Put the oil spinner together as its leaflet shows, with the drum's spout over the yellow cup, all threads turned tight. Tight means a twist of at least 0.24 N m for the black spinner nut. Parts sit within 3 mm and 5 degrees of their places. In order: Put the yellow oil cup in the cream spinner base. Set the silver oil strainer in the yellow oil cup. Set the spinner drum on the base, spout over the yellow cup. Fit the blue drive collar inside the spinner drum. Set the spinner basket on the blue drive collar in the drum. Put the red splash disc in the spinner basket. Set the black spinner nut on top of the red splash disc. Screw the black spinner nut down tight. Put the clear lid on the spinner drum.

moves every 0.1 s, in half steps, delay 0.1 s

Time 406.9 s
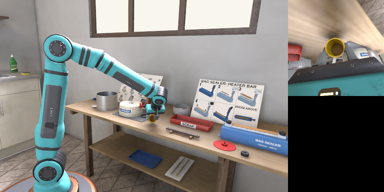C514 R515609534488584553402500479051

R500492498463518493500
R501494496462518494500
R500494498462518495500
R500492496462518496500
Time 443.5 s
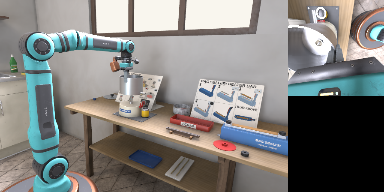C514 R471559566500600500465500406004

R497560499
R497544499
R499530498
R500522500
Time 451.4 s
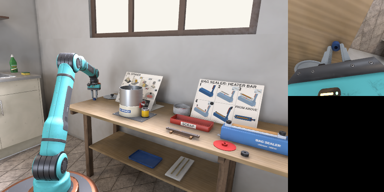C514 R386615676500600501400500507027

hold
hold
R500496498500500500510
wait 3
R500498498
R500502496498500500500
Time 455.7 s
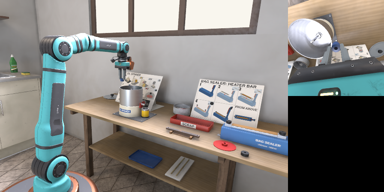C514 R463555600500600500419500558027

R571506425500514500500
R559528439499512498500
R540548460
R522552479499504498500
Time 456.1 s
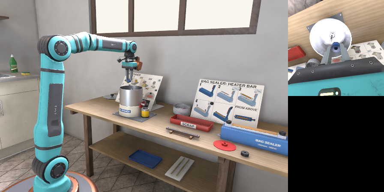C514 R476558587500600500424499565027

R508536491
hold
hold
hold
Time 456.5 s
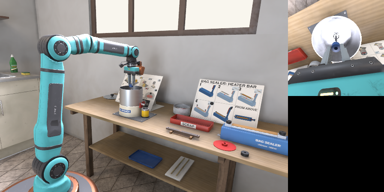C514 R478564585500600500425500566027

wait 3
R499498498
hold
hold
R499498498 E500492
E500468
E500435
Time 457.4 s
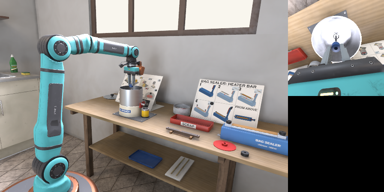C514 R478564585500600500425500566027

E500403
E500386
E500387
E500407
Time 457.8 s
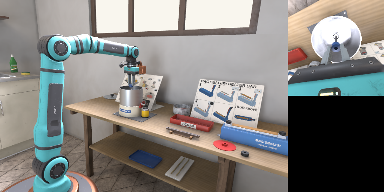C514 R478564585500600500425500566027

E500441
hold
hold
hold
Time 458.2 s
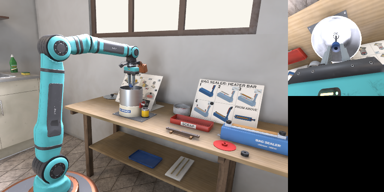C514 R478564585500600500425500566027

hold
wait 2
R499510498
R499522498
R499530498
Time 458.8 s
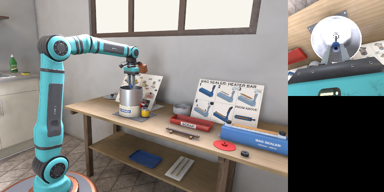C514 R478566585500600500425500566027

R499530498
R499528498
R499530498
R499538498
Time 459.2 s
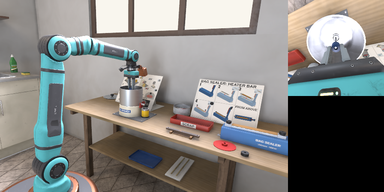C514 R478572585500600500425500566027

R499548498
R499556498
R499556498
R499552498
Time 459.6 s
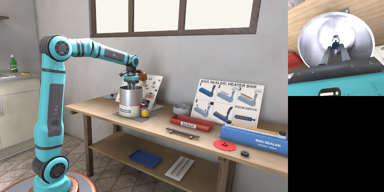C514 R478583585500600500425500566027

R500546497
R499536496
R497526497
R497514497
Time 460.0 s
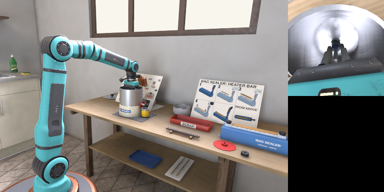C514 R478590585500600500425500566027

R499504498
hold
hold
R499498498
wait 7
R499498498500500500512
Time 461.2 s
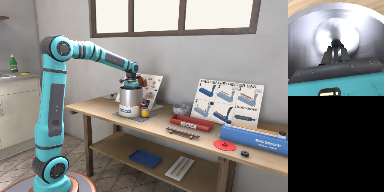C514 R478591585500600500425500566027

hold
hold
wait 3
R499476498
R499456498
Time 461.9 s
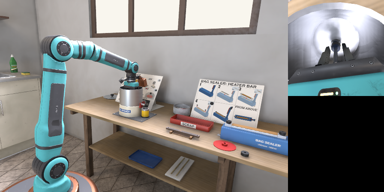C514 R478591585500600500425500566039

R499438498
R500436497
R500434497
R500434497
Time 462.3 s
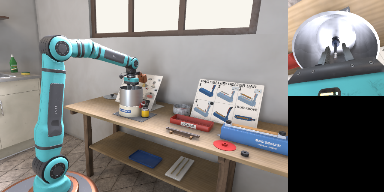C514 R478580585500600500425500566039

R499434498
R502432499
R508426501503500497500
R521422500506502495500
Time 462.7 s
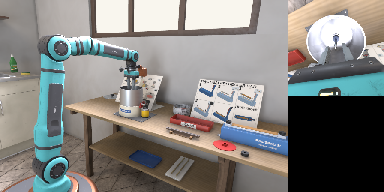C514 R478568585500600500425500566039

R547432502512504489500
R573452505519506483500
R594480509525506477500
R607502510528508474500
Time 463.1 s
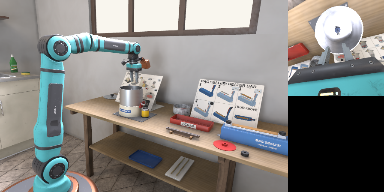C514 R488557586508599509427500568039

R613520509528508471500
R617530509527508471500
R616536509526508472500
R616538508522510474508
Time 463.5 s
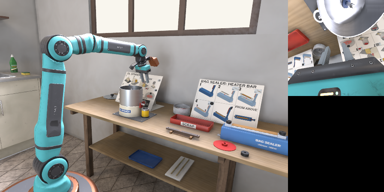C514 R510561589525593525430500572039

R616538506518510478500
R615538506515510481500
R615540504512508487500
R614540504508508491500
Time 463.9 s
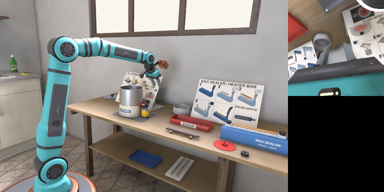C514 R532568590539586533435500576047

R612540504504508495500
R611542504500510497500
R608544503500510500500
R606548501499508502500
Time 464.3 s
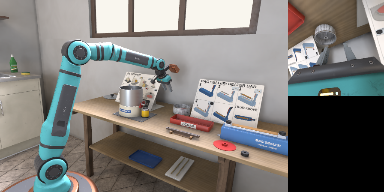C514 R553576591542584533439500579047

R599558502498508503500
R589566501
R562566500499506502500
R534556500
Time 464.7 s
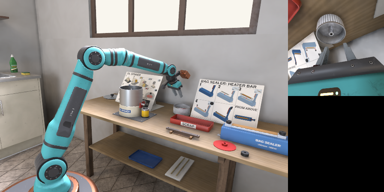C514 R571588592542586530443500582047

R513532499
hold
hold
hold
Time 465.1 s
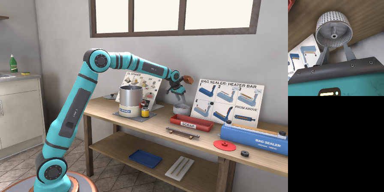C514 R574594592542586529444499583047

hold
hold
R497498501
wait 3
E500502
E500519
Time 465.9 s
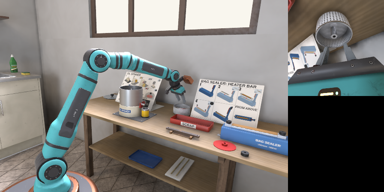C514 R574594592542586529444499583047

E500549
E500583
E500608
E500616
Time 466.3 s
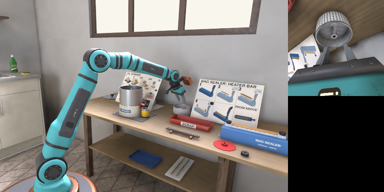C514 R574594592542586529444499583047

E500605
E500576
hold
hold
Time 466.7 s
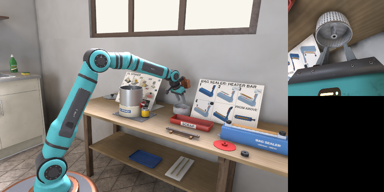C514 R574594592542586529444499583047

hold
hold
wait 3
R505518503
R510538507
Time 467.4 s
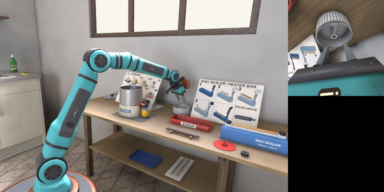C514 R574595592542586529444499583047

R512550508
R507546504
R502540501
R498536499
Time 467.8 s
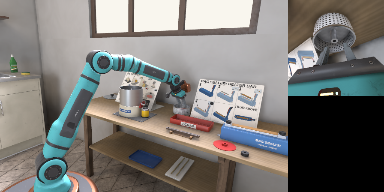C514 R576603593542586529444499583047

R498536499
R498534499
R498524499
hold
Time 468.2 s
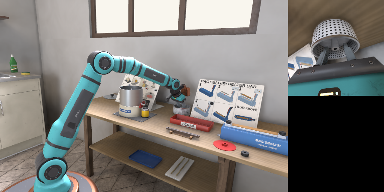C514 R576611593542586529444499583047

hold
hold
R500496500498500499460
R500498500498500499460
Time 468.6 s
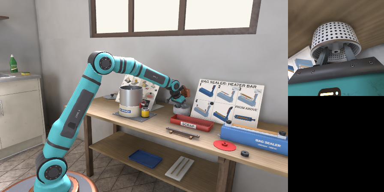C514 R576611593542586529444499583047

R498498499500500500460
R498498499500500500476
hold
hold
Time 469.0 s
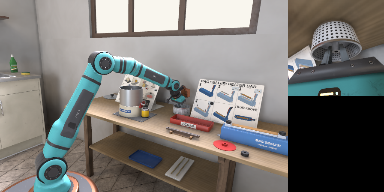C514 R576611593542586529444500583024

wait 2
R498470499
R497440501
R494404498
R489386498
R482376498
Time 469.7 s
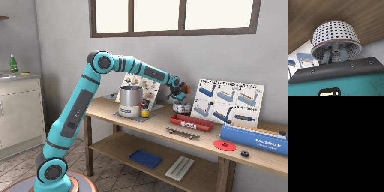C514 R576600593542586528444500583024

R475374498501498498500
R465380498
R453384497501496498500
R435396496500494500500
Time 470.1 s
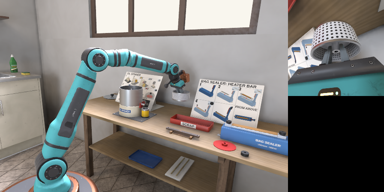C514 R571577593543586529443500582024

R419408494500494500500
R401430493500492500500
R390450491502492501500
R382466491502492501500
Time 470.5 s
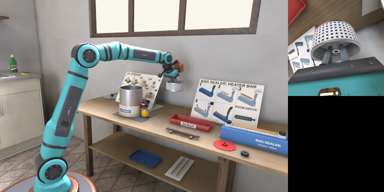C514 R555562592541586531439501580024

R379474490500492500500
R378478490500490500500
R377480490500490500500
R377480491500490503500
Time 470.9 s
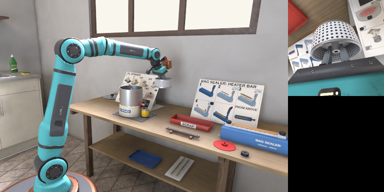C514 R533558590540585534435500576024

R376480490499490502500
R378478490499490501500
R376478489500490500500
R377480490501492501500
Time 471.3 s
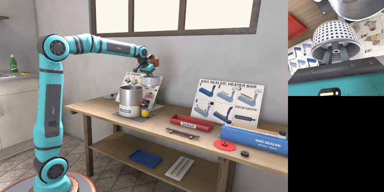C514 R510554589537586536430501572024

R378486490501492501500
R384500491500492500500
R394516491500492500500
R422532493500492500500
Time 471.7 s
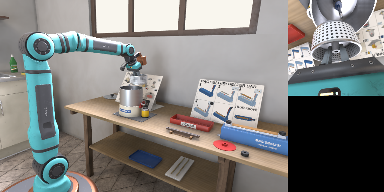C514 R487554587536585538427501568024

R452538495
R479528497
hold
hold
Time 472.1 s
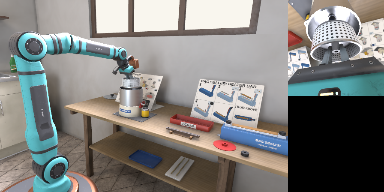C514 R479560587535585539425500566024

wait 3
R500498497
hold
hold
R500496497
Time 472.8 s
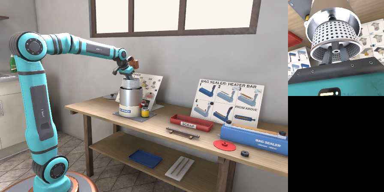C514 R479560586534586539425500566024

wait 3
R497510497
R497522497
R497530497
R499528498501500502500
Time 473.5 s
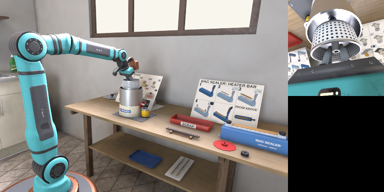C514 R479563586534586539425500566024

R499530498
R499532498
R499540498
R499548498
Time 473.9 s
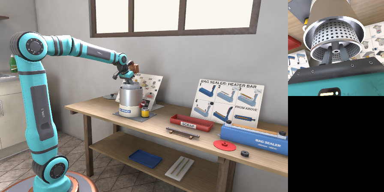C514 R479569586534586539425499566024

R499550498
R497546497
R497536497
R497526497
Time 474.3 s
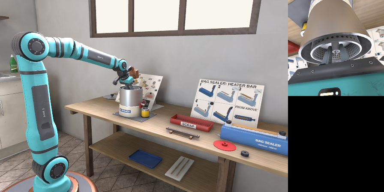C514 R479579586534586539425500566024

R497514497
hold
hold
R499496498
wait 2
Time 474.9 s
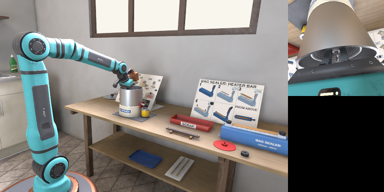C514 R479582586534586539425500566024

hold
R499498498500500500515
hold
hold
hold
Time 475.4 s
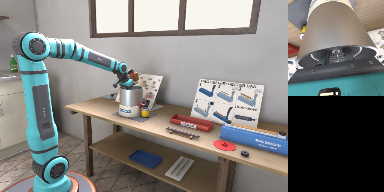C514 R479582586534586539425500566039

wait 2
R499476498
R497454497
R497436497
R500434497
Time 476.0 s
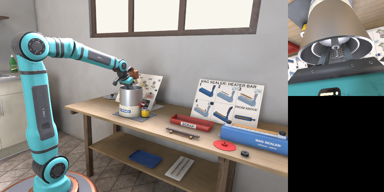C514 R479575586534586539425500566039

R508428493
R517426483500502500500
R536432463500508500500
R559448443500512500500
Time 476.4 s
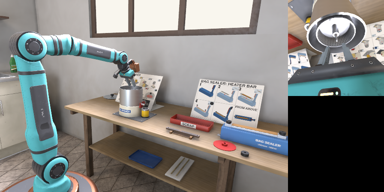C514 R482562583534586538426500567039

R579470426500514500500
R587488417500516500500
R591504413499516499500
R590516412499516499500
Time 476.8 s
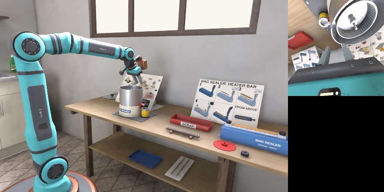C514 R498559569537586535433499574039

R589522414499516499500
R589526413498518499500
R588528415498518499500
R589530415498518499500
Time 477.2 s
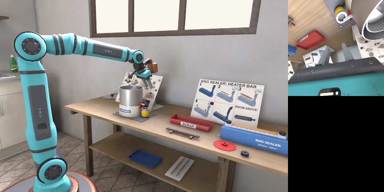C514 R515564553541586530441499581039

R589530416500516497500
R588530415499516497500
R587530414500516500500
R589528414500516500512
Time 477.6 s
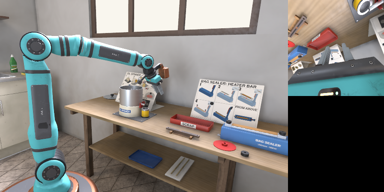C514 R531569537544586527449499586039

R589530415498518499500
R588530416498518499500
R587530414498516499500
R588530413499516497500
